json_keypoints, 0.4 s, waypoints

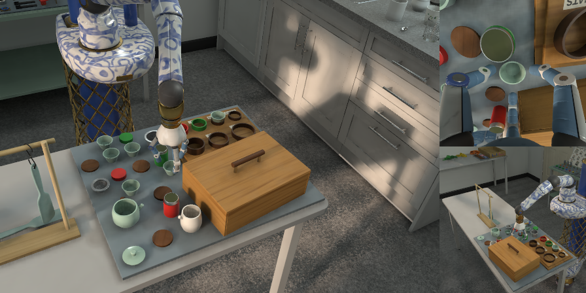R 599 77 66, 0 0 -100, 58 82 0, 66, tips 0 -41 146, 35 20 147, -35 20 146. Base. Camera 1551 -264 979, -68 36 -64, 43 90 6
{"arm": {"points": [598.3, 77.2, 185.7, 573.9, 41.8, 65.8, 623.2, 111.8, 65.6], "thumb": [0.0, -40.9, 146.5], "index": [35.1, 20.4, 146.8], "middle": [-35.4, 20.5, 146.5]}, "base": [0.0, 0.0, 0.000]}

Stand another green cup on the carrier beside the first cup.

{"arm": {"points": [598.5, 76.8, 165.7, 574.1, 41.1, 45.7, 623.6, 111.4, 45.6], "thumb": [0.0, -41.0, 146.5], "index": [35.3, 20.6, 146.8], "middle": [-35.6, 20.6, 146.5]}}
